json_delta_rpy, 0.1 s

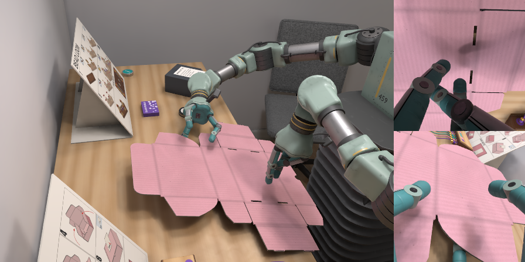R 635 -120 81, 29 94 -17, 96 -27 11, 75, tips 0 -45 146, 40 23 146, -40 23 147. L 466 86 78, 19 0 -98, -49 87 -10, 33, tips 0 -32 132, 14 -13 156, -19 -10 156. Base. Camera 850 680 675, -21 -79 -57, -97 23 4

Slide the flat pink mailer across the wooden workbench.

{"left": {"position": {"x": 3.1, "y": -7.9, "z": -2.2}, "rotation": {"roll": -1.0, "pitch": 0.6, "yaw": -3.0}, "grip": 0.21}}
